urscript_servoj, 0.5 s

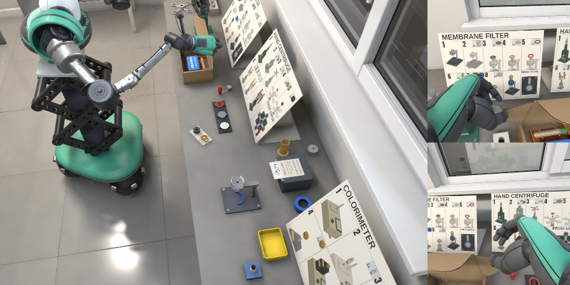R joints 61 55 -43 101 60 -49 64, 641 -188 1012, 26 62 -73, 96 -25 14, 26, tips 15 26 124, 24 67 125, 6 67 125, -10 41 66, -21 39 60. L joints 52 29 -24 93 43 -71 49, 654 142 962, 12 -56 -82, -98 -20 -1, 11, tips 15 -29 124, 15 -65 126, 6 -44 74, -10 -40 66, -21 -39 60. Torso joints 219. Base. Camera 463 -1426 1933, 9 61 -78, 99 -16 -1
servoj([1.0683, 0.9671, -0.7491, 1.7662, 1.0489, -0.8526, 1.1090]) # right
rq_move(186) # right
set_thumb([0.015, 0.026, 0.124]) # right
set_index([0.024, 0.067, 0.125]) # right
set_middle([0.006, 0.067, 0.125]) # right
set_ring([-0.010, 0.041, 0.066]) # right
set_little([-0.021, 0.039, 0.060]) # right
servoj([0.9035, 0.4992, -0.4108, 1.6158, 0.7586, -1.2443, 0.8610]) # left
rq_move(226) # left
set_thumb([0.015, -0.029, 0.124]) # left
set_index([0.015, -0.065, 0.126]) # left
set_middle([0.006, -0.044, 0.074]) # left
set_ring([-0.010, -0.040, 0.066]) # left
set_little([-0.021, -0.039, 0.060]) # left
set_torso([0.219])
set_base([0.000, 0.000, 0.0000])

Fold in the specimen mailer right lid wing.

servoj([1.0432, 0.9363, -0.7807, 1.5928, 1.2609, -0.8119, 0.9260]) # right
set_thumb([0.015, 0.027, 0.124]) # right
set_little([-0.022, 0.040, 0.059]) # right
servoj([0.9021, 0.4986, -0.4116, 1.6134, 0.7584, -1.2420, 0.8597]) # left
set_little([-0.021, -0.039, 0.059]) # left
set_base([0.000, 0.000, 0.0001])
